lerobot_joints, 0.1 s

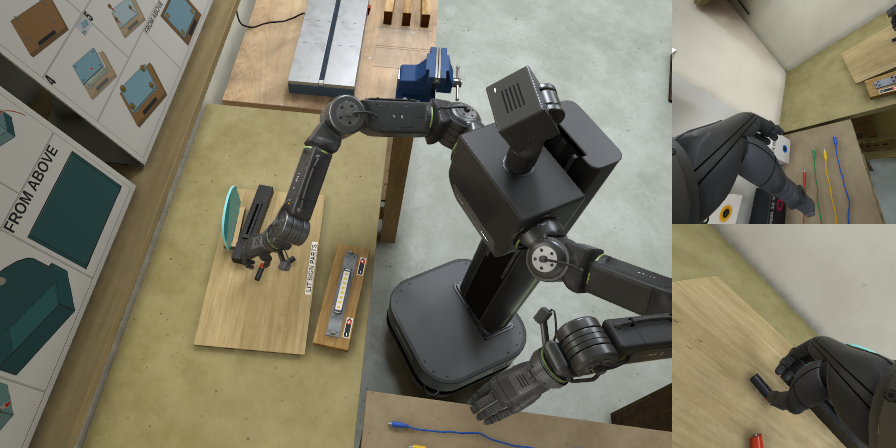R joints 109 18 -127 76 76 -63 93, 659 -142 57, 0 -1 -100, 88 -48 1, 22, tips 12 22 105, 20 56 105, 5 56 105, -8 34 55, -18 33 50. L joints 38 126 -13 115 120 -67 14, 363 411 314, 0 0 -100, -100 0 0, 81, tips 13 10 103, 18 -89 104, 3 -90 105, -11 -90 102, -24 -88 86. Torso joints 677. Camera 714 518 1267, -20 -49 -85, -92 39 -1
{"right_j1.pos": 108.9, "right_j2.pos": 18.4, "right_j3.pos": -126.7, "right_j4.pos": 76.1, "right_j5.pos": 75.5, "right_j6.pos": -62.9, "right_j7.pos": 93.1, "right_grip.pos": 27, "right_thumb_x.pos": 12.4, "right_thumb_y.pos": 22.1, "right_thumb_z.pos": 104.7, "right_index_x.pos": 19.8, "right_index_y.pos": 56.4, "right_index_z.pos": 105.4, "right_middle_x.pos": 5.3, "right_middle_y.pos": 56.5, "right_middle_z.pos": 105.4, "right_ring_x.pos": -8.2, "right_ring_y.pos": 33.8, "right_ring_z.pos": 55.5, "right_little_x.pos": -17.9, "right_little_y.pos": 32.6, "right_little_z.pos": 50.1, "left_j1.pos": 38.3, "left_j2.pos": 125.6, "left_j3.pos": -13.5, "left_j4.pos": 114.9, "left_j5.pos": 120.0, "left_j6.pos": -66.6, "left_j7.pos": 13.8, "left_grip.pos": 100, "left_thumb_x.pos": 12.6, "left_thumb_y.pos": 10.4, "left_thumb_z.pos": 103.3, "left_index_x.pos": 17.7, "left_index_y.pos": -89.1, "left_index_z.pos": 104.2, "left_middle_x.pos": 3.4, "left_middle_y.pos": -89.6, "left_middle_z.pos": 105.2, "left_ring_x.pos": -10.5, "left_ring_y.pos": -90.1, "left_ring_z.pos": 102.1, "left_little_x.pos": -23.6, "left_little_y.pos": -87.9, "left_little_z.pos": 85.7, "t1.pos": 677.2}

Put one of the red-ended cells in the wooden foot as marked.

{"right_j1.pos": 107.1, "right_j2.pos": 18.8, "right_j3.pos": -125.6, "right_j4.pos": 75.9, "right_j5.pos": 73.6, "right_j6.pos": -62.5, "right_j7.pos": 93.4, "right_grip.pos": 27, "right_thumb_x.pos": 12.5, "right_thumb_y.pos": 21.8, "right_thumb_z.pos": 104.7, "right_index_x.pos": 20.3, "right_index_y.pos": 56.5, "right_index_z.pos": 105.4, "right_middle_x.pos": 5.2, "right_middle_y.pos": 57.2, "right_middle_z.pos": 105.1, "right_ring_x.pos": -8.2, "right_ring_y.pos": 33.8, "right_ring_z.pos": 55.6, "right_little_x.pos": -17.7, "right_little_y.pos": 32.6, "right_little_z.pos": 50.2, "left_j1.pos": 38.3, "left_j2.pos": 125.6, "left_j3.pos": -13.6, "left_j4.pos": 115.0, "left_j5.pos": 119.9, "left_j6.pos": -66.5, "left_j7.pos": 13.9, "left_grip.pos": 100, "left_thumb_x.pos": 12.6, "left_thumb_y.pos": 10.4, "left_thumb_z.pos": 103.3, "left_index_x.pos": 17.7, "left_index_y.pos": -89.1, "left_index_z.pos": 104.2, "left_middle_x.pos": 3.4, "left_middle_y.pos": -89.6, "left_middle_z.pos": 105.2, "left_ring_x.pos": -10.5, "left_ring_y.pos": -90.1, "left_ring_z.pos": 102.1, "left_little_x.pos": -23.6, "left_little_y.pos": -87.9, "left_little_z.pos": 85.7, "t1.pos": 677.9}
